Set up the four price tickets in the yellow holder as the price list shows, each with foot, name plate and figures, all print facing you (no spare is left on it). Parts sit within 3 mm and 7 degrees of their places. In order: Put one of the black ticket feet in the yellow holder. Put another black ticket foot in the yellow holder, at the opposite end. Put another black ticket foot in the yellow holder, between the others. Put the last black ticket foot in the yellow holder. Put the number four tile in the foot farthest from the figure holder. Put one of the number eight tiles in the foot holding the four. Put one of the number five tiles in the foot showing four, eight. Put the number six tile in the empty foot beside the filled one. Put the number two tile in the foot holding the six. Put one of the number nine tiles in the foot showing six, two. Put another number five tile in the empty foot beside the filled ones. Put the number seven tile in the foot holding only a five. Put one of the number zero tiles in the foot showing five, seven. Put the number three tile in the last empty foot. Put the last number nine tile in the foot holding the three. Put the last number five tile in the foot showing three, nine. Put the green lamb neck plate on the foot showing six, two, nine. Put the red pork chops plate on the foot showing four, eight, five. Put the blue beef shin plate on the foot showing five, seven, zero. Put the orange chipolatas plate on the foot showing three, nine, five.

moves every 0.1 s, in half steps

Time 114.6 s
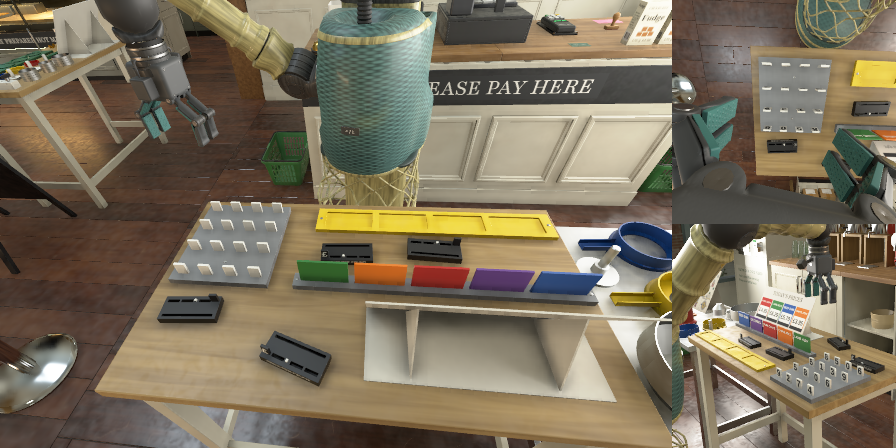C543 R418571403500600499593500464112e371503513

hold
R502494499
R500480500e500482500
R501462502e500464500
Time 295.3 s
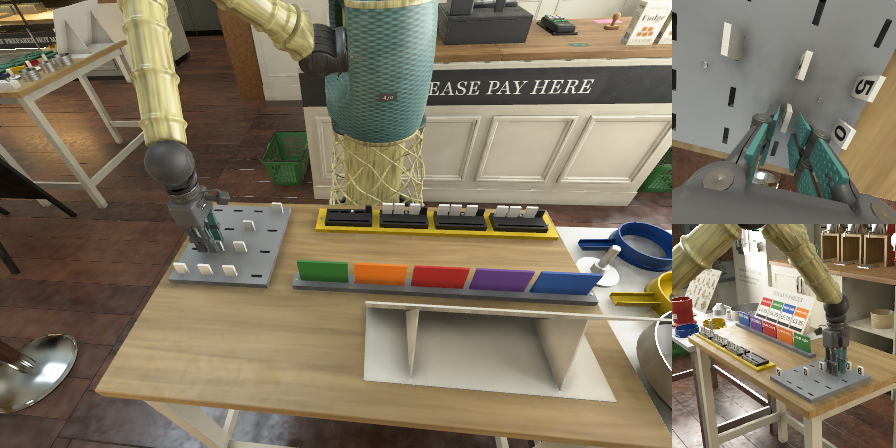C543 R414636389501600501489501401023e404497476

hold
hold
R503498501500500500477
hold
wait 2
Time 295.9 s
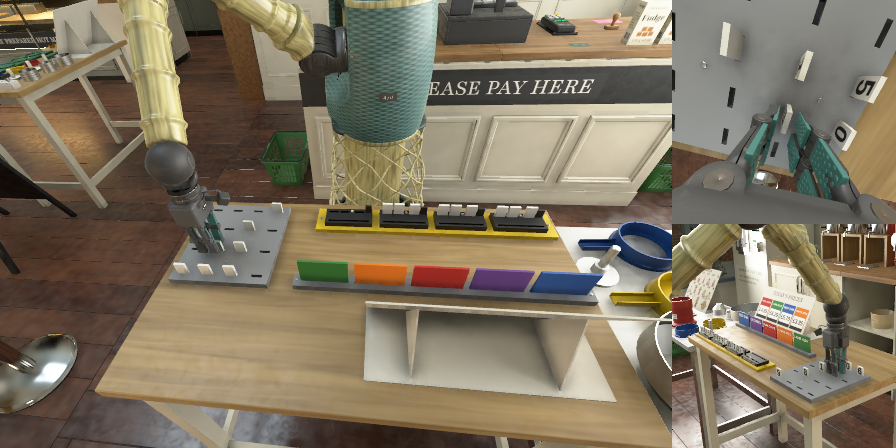C543 R414636389501600501489501401023e404497476

hold
hold
hold
hold
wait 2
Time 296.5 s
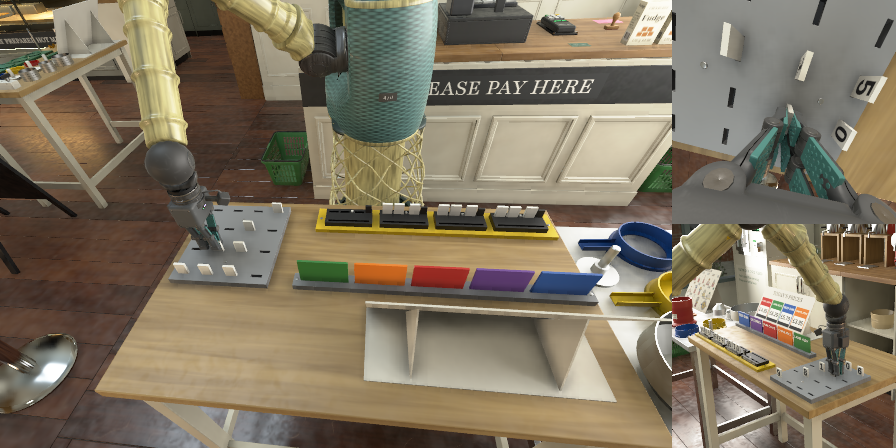C543 R414636389501600501489501401005e404497476

R500488500
R500476500
R501456502e500482522
R505440502e501476529
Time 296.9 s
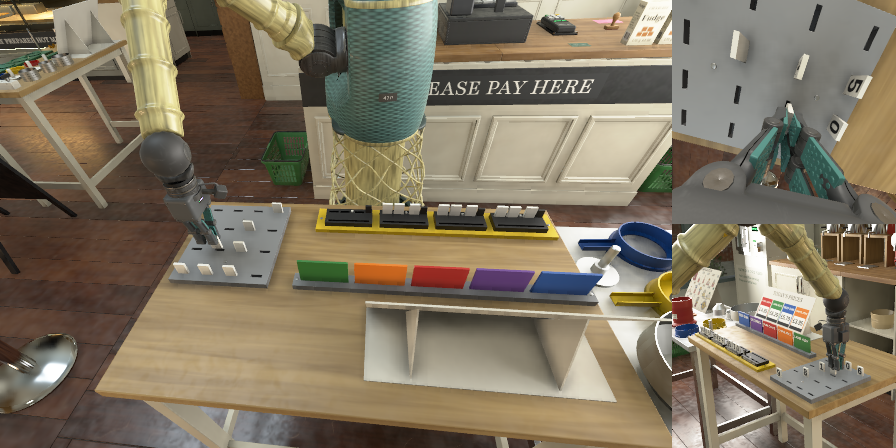C543 R414629389501600501489501401005e404495479

R519436506e509468529
R540440511499500503500e522460525
R572452521497500504500e540452520
R602464530497500504500e557446513
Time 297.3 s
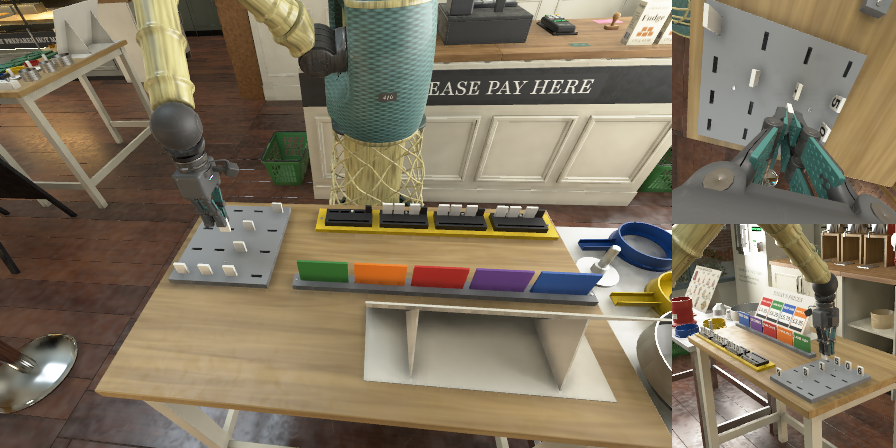C543 R425618392499600499489499401005e409486485

R616476536497500504500e568448505
R619486537496500502500e572450500
R619492537496500502500e575454497
R619496537496500502500e580460494
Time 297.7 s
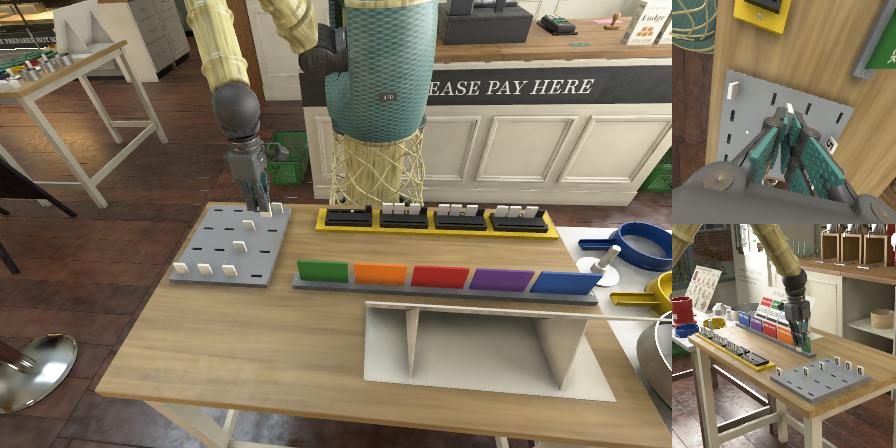C543 R450615400496600496489496401005e425475485

R621500536496500502500e586464491
R621502536496498500500
R621506536496498500500
R619508537496500502500e603474489
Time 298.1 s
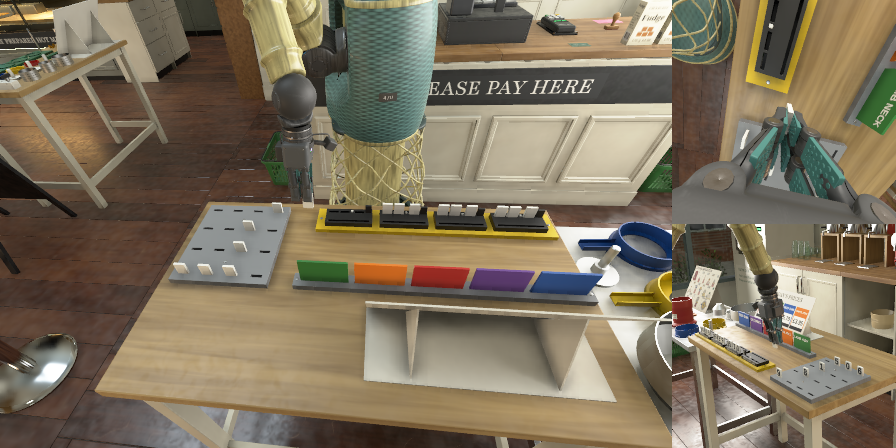C543 R476616408494600493490492401005e447467483

R621512536496500502500e604480488
R615514534496500502500e605484490
R602520530
R584526526497500499500
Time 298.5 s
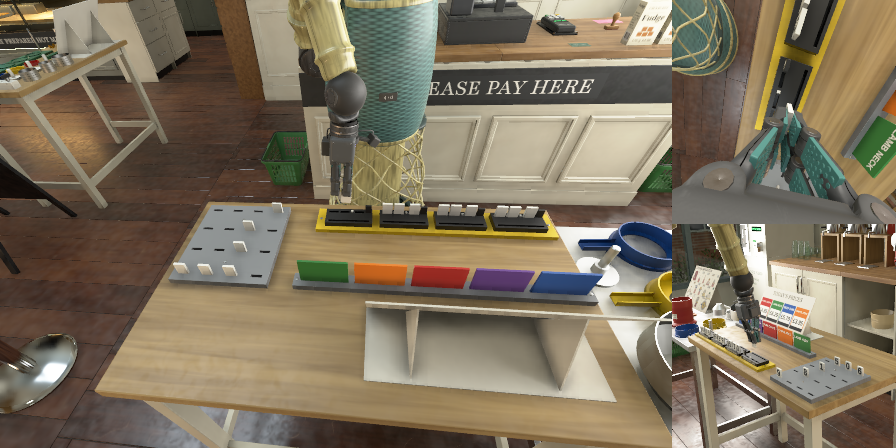C543 R499620416492599490490490401005e471463481

R553536515
R524542508
R507536501e520516474
R500522500500500500500e510512484
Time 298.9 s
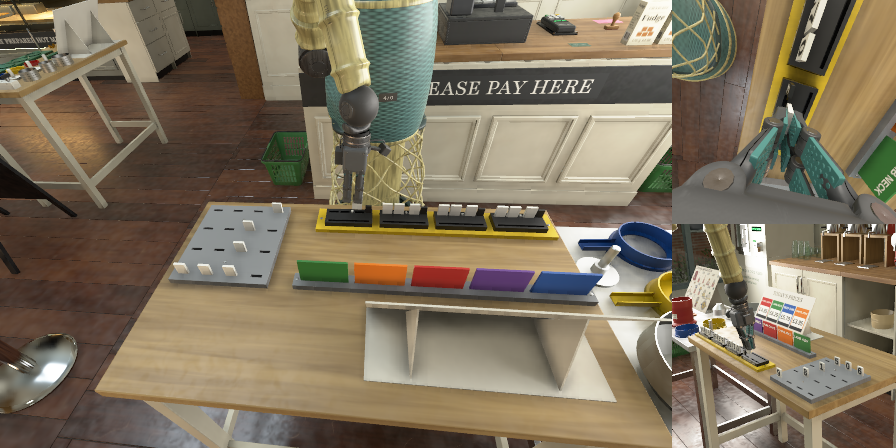C543 R504627417493599490490489401005e482465476

R500510500
hold
hold
R500500500
hold
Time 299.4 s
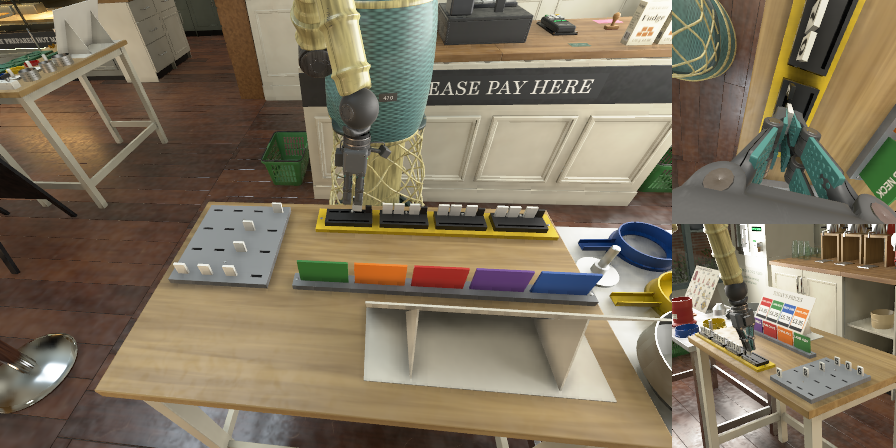C543 R504628417492599490490489401005e483466475

hold
R501500502
R505500504
R506504503497500499500
R503508501
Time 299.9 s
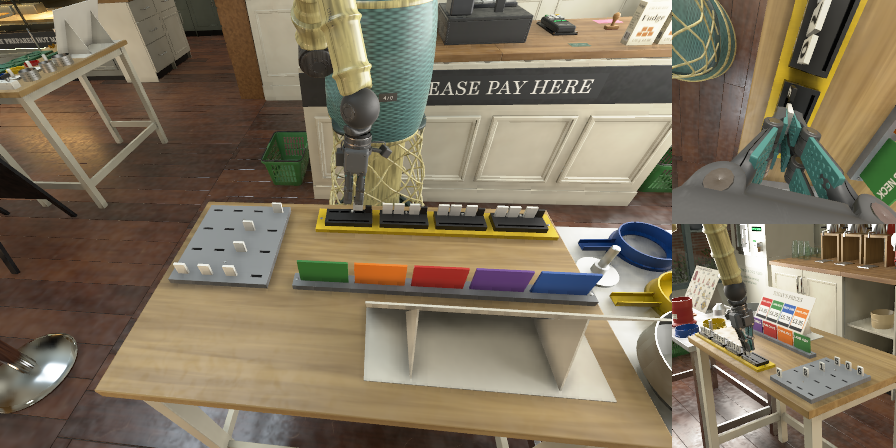C543 R505629418492599489490488401005e484466475

R500510500
R500510500
R500510500
R501500502
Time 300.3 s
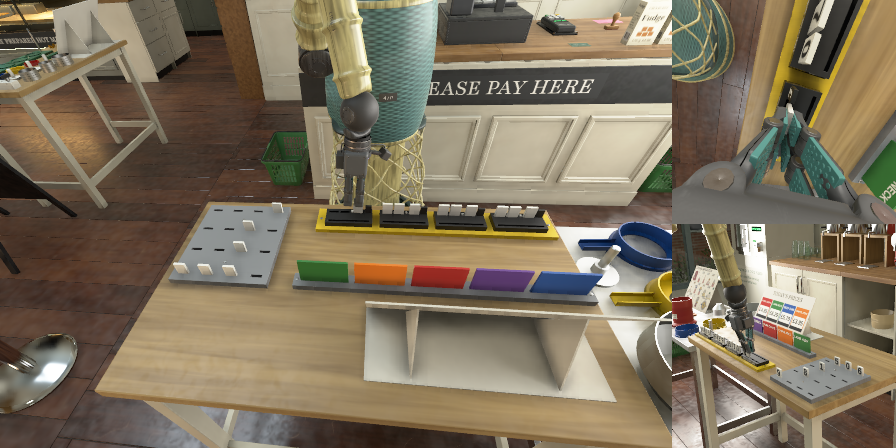C543 R505630418493599488490488401005e486467474

hold
R502500499
hold
hold
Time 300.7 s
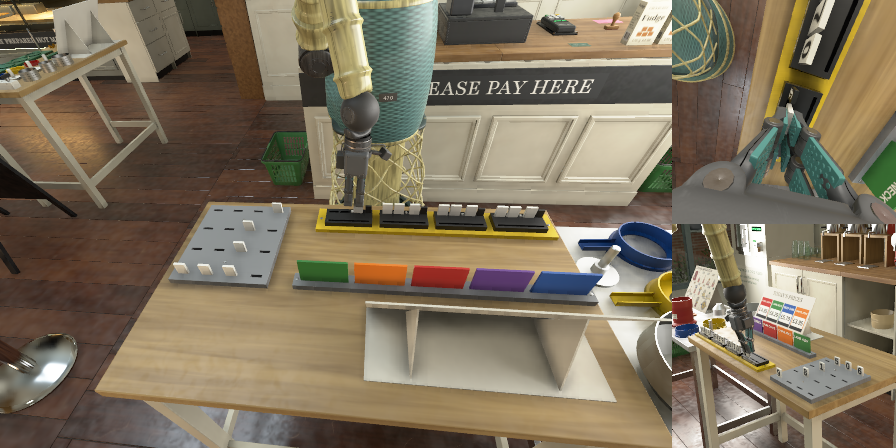C543 R505630418493599489490488401005e486467474

hold
hold
R507500505
R514502509502500499500
R508504503508500494500
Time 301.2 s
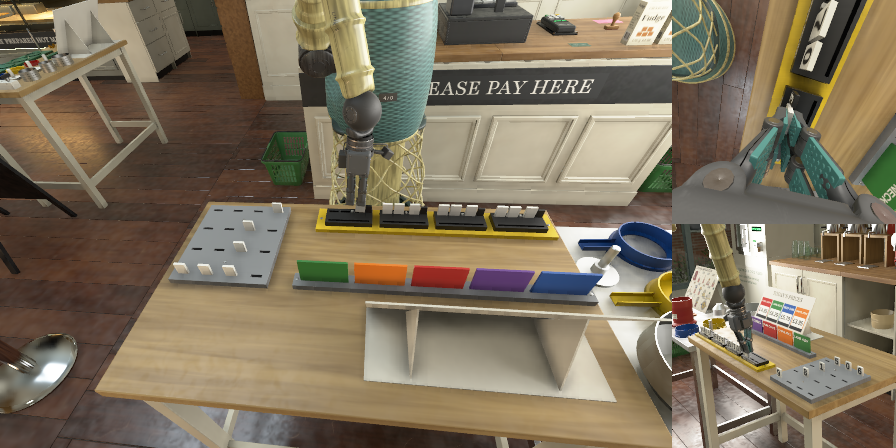C543 R507630418493599489490488401005e487467474

R498508496517500489500
R492510493518500486500
R490508494512500489500
R497504499506500495500
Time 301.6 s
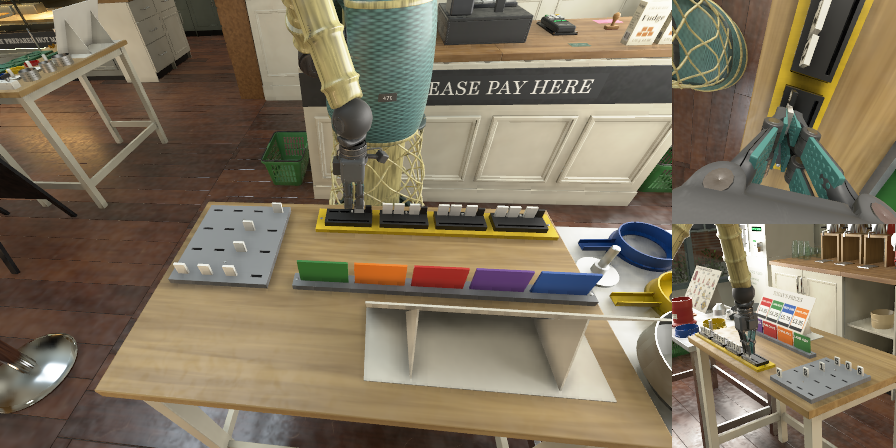C543 R505632417501600500489500401005e468472468

hold
hold
hold
R500504500
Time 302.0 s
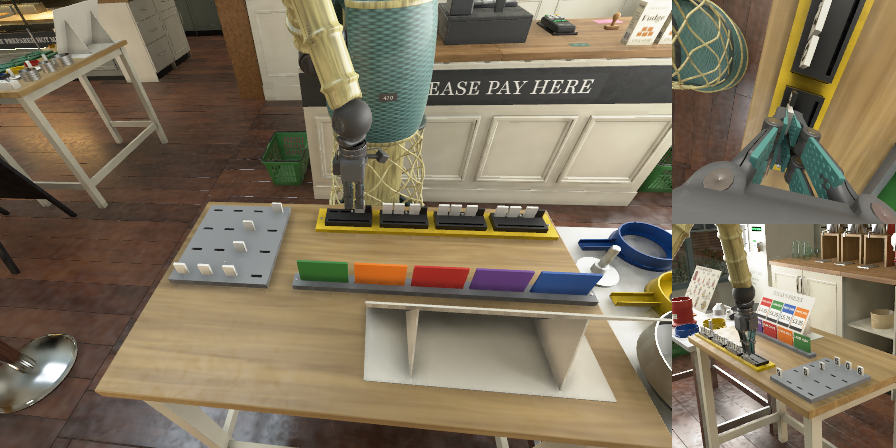C543 R505632417501600500489500401005e467472468

R500508500
R500510500
R500508500500500500514
R500504500
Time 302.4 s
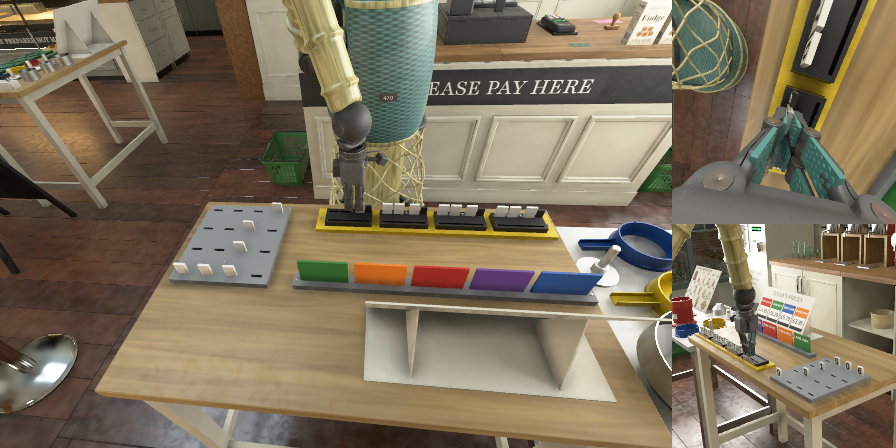C543 R505634417501600500489500401012e468473466

hold
hold
hold
hold
R502488499
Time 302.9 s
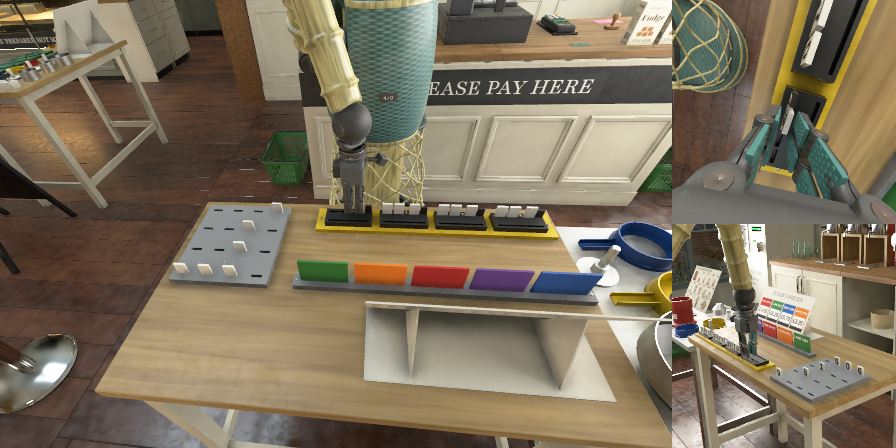C543 R505634417501600500489500401020e468473466

R498472501500500500503e480490517
R486452503e460480537
R465440507e447474550
R439446514e433476558
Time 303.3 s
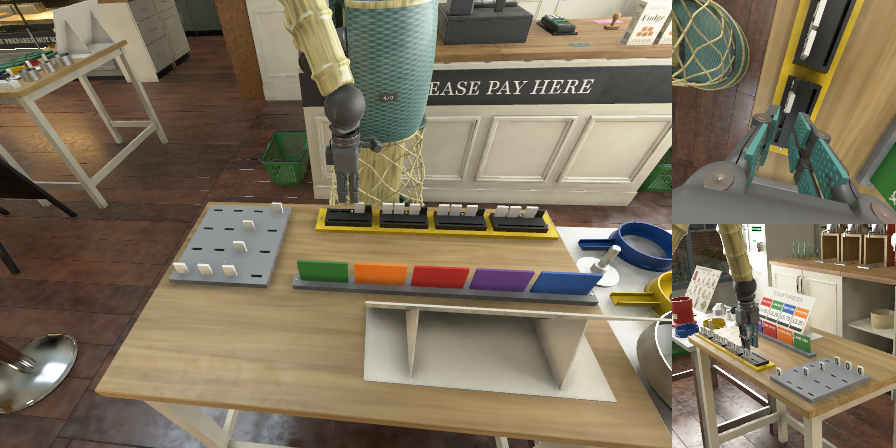C543 R500623418501600499489499401023e460469474

R417458519501500502500e424482558
R405472521
R400482521
R399490523e427500550
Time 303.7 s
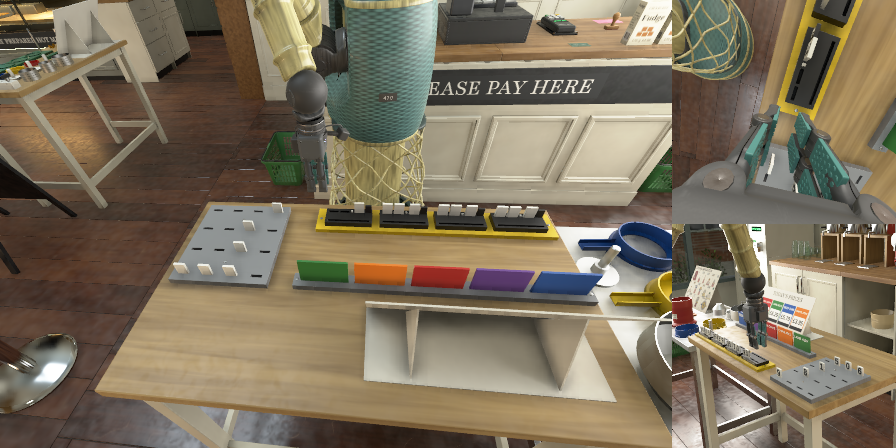C543 R479618422501600500489500401023e444466486

R399494523e426504548
R397498523e434506546
R397502523e441506542
R404508523502500504500e447510537
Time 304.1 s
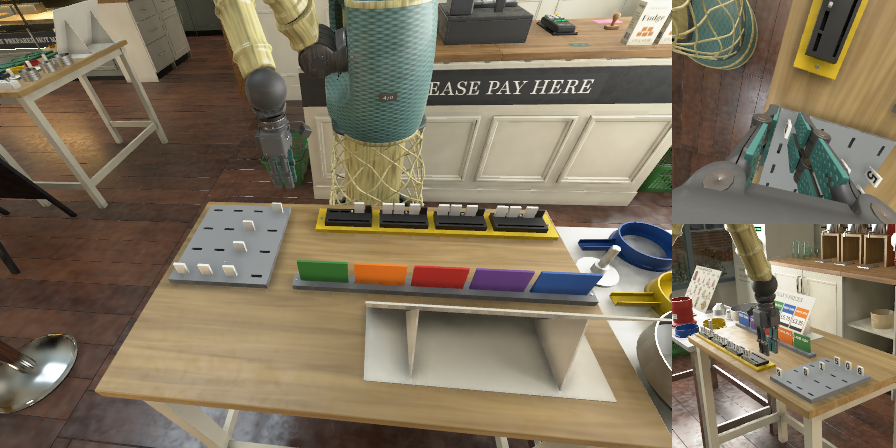C543 R457618427501600500489500401023e428467497

R412512521e453512531
R427518516
R445522511
R470522507
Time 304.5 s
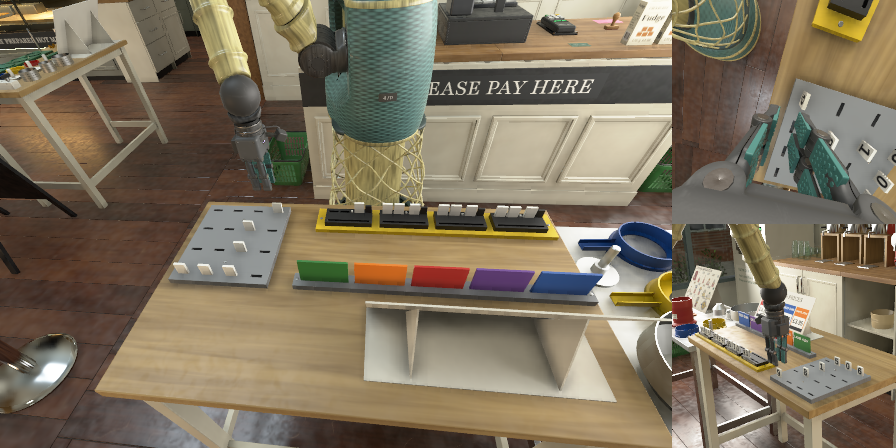C543 R443622430501600500489500401023e419470501

R489516501
R498510501
hold
hold
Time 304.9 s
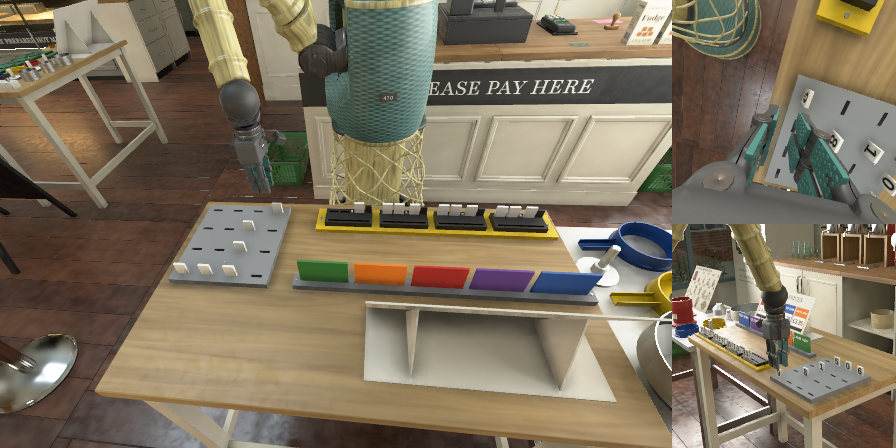C543 R442624431500600500489500401023e419471500

hold
R507502492
R515504481
R523514470e509512461
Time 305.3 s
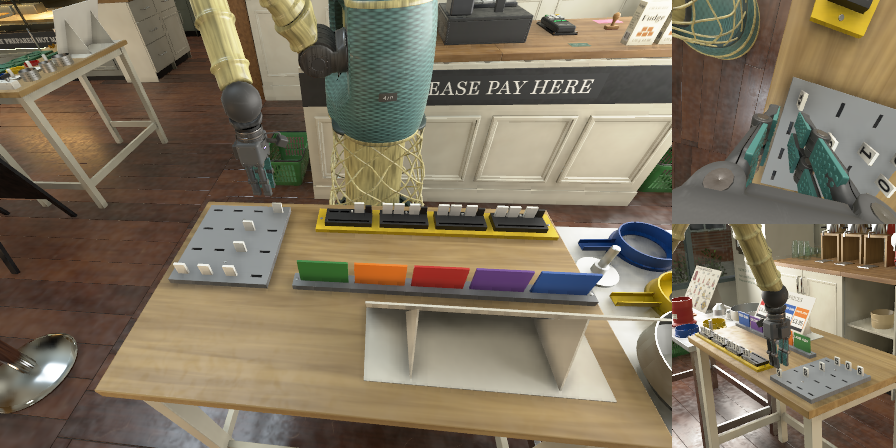C543 R444624428500600500489500401023e421471497

R527526465e512520449
R520538474
R510542488
R504536498
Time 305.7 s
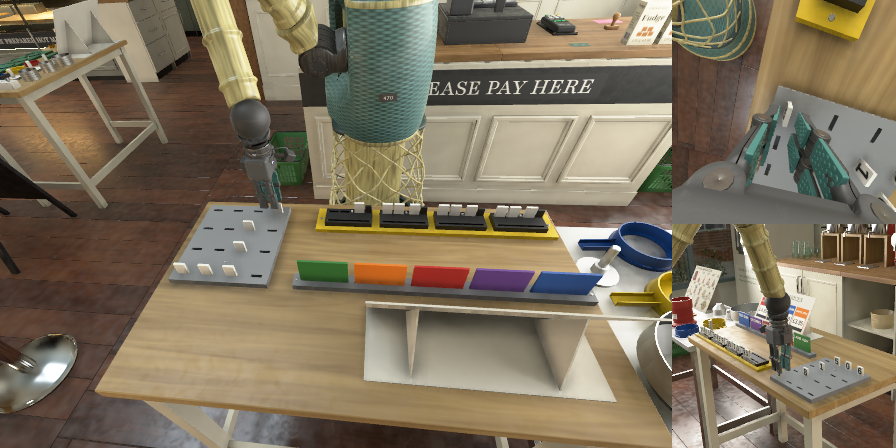C543 R448633423500600501489501401023e424475486

R501528502
R500518500
R500512500
hold
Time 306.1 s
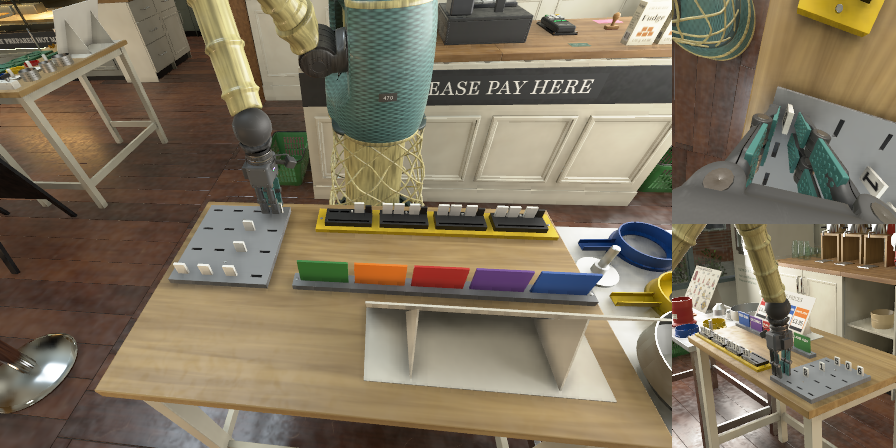C543 R448637423500600501489500401023e425477482

hold
R501498502500500500477
hold
hold
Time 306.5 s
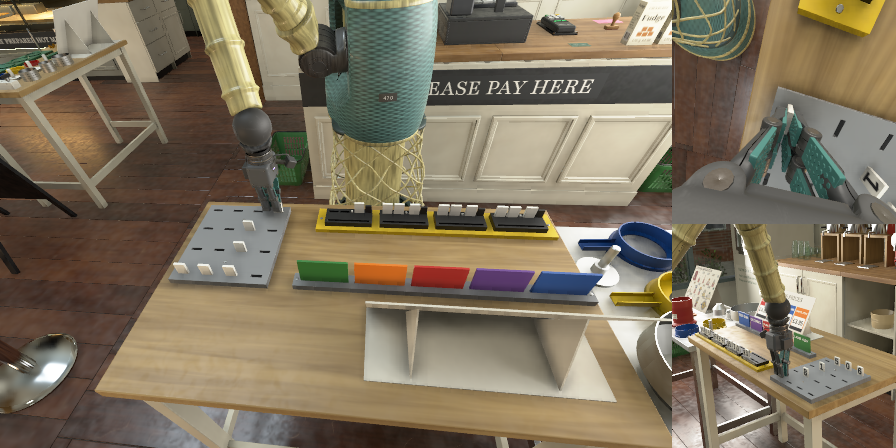C543 R448636423500600500489500401005e426477482

R502500499
hold
hold
R500500500
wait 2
R500488500e490498512
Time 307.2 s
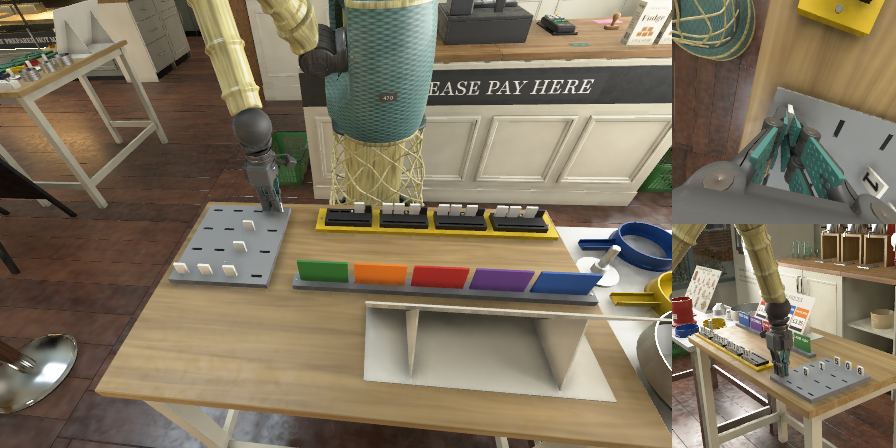C543 R448636423500600501489501401005e425477482

R500474500e486492525
R501452502e486484541
R505438502e490476550
R526436498499500503500e511470542
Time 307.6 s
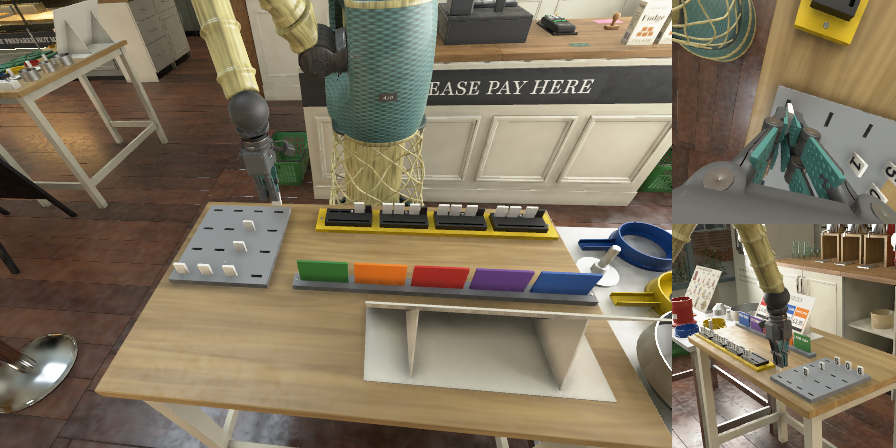C543 R449625423500600500489500401005e423473490

R551446494497500504500e536468522
R582464489496500505500e570468495
R603482489494500505500e593470476
R610500490493500504500
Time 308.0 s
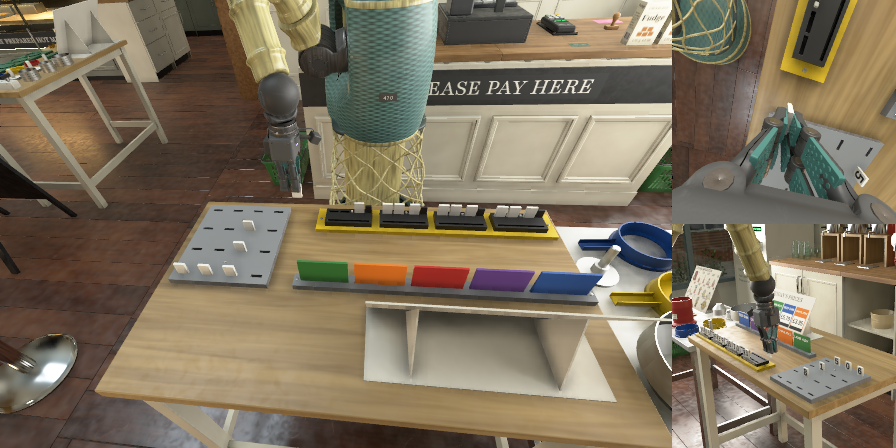C543 R467619421495600496489496401005e437466490

R609508488493500504500
R605516490493500504500e617488461
R601522490493500504500e611496462
R581528491494498501500
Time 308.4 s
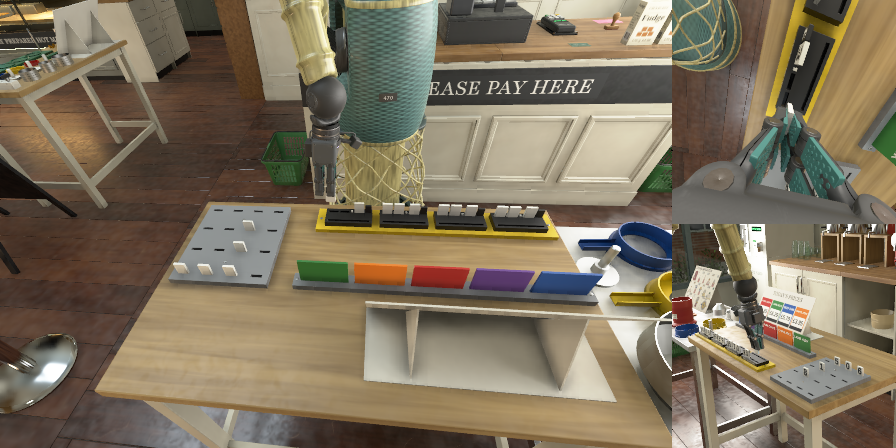C543 R489623419492599491489491401005e463463482

R558532494496498500500
R532528497
R511522499
R502512499
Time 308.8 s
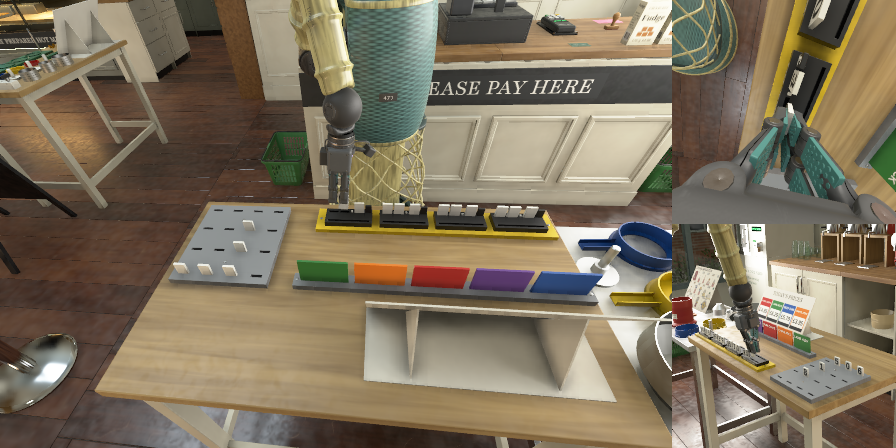C543 R495628418492599490490489401005e475465476

hold
hold
hold
R501502502498502501500
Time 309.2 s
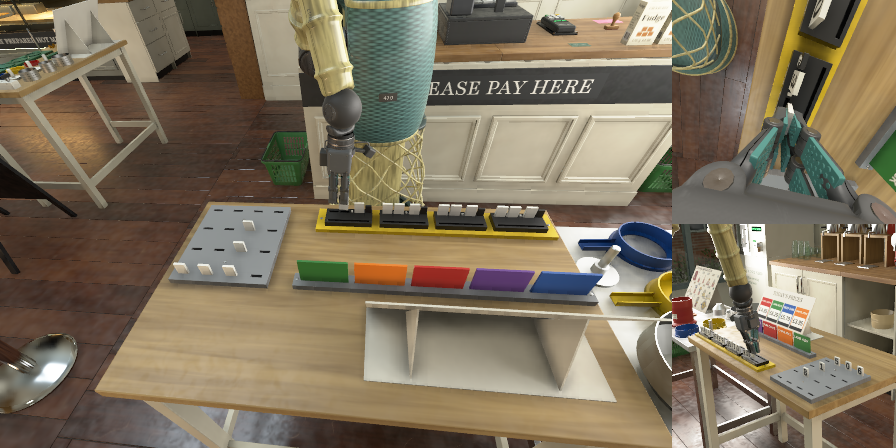C543 R495628418492599490490489401005e475466476

R501506502
R504510503
R501512502
R498512501
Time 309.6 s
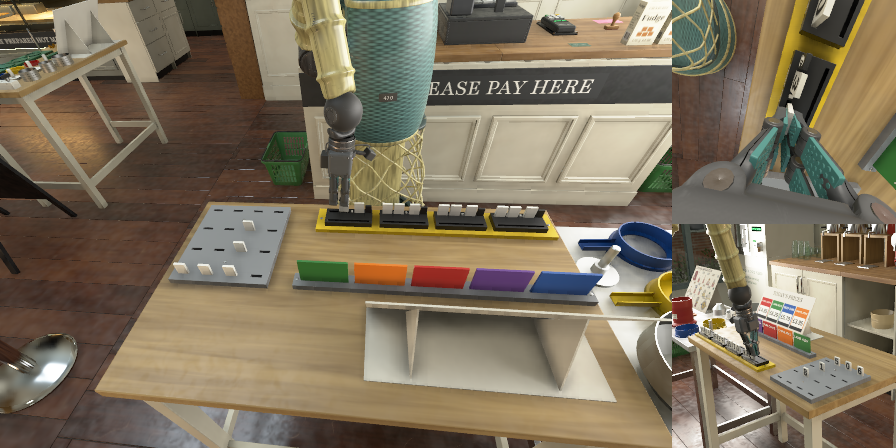C543 R495631419492599489489488401005e479466475

R500510500
R500500500
hold
hold
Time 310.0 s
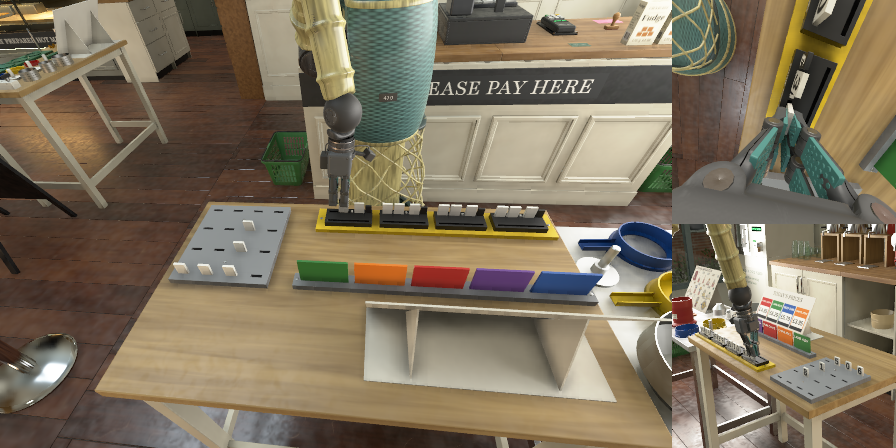C543 R495631419492599489489488401005e479467474

hold
R502500499
hold
hold
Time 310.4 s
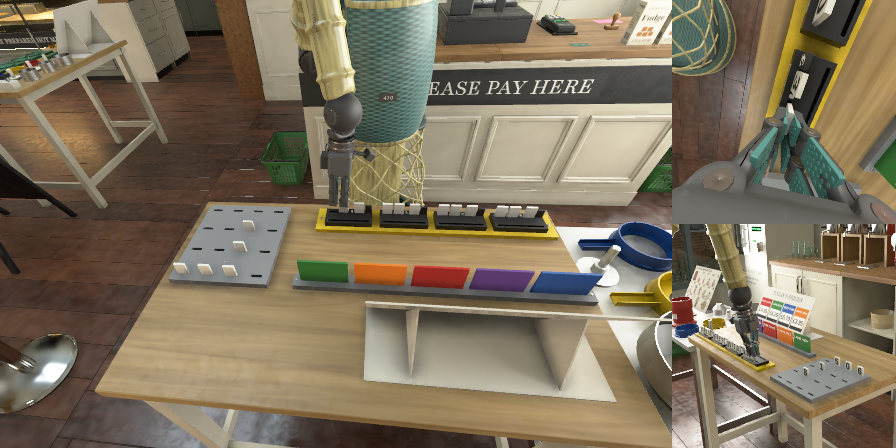C543 R495631419492599489489488401005e479467474

R505500502
R513502507
R510504506505500497500
R502506499513500491500
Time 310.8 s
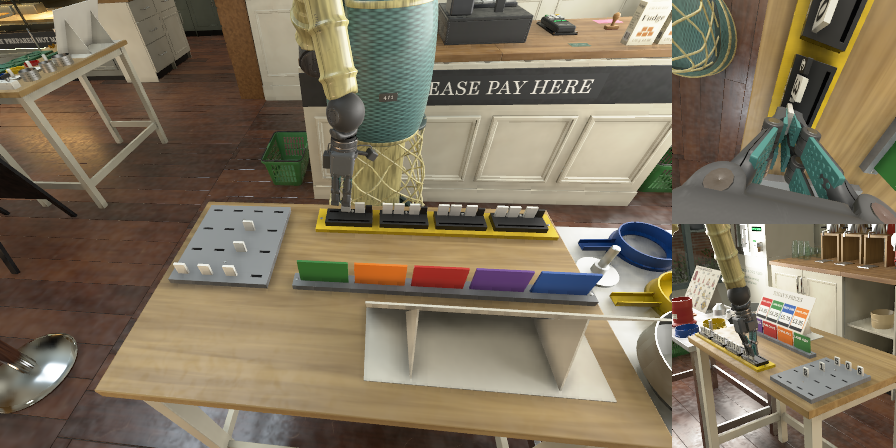C543 R496631419492599491489490401005e480467474

R494510497518500486500
R491510496513500486500
R495508498510498493500
hold
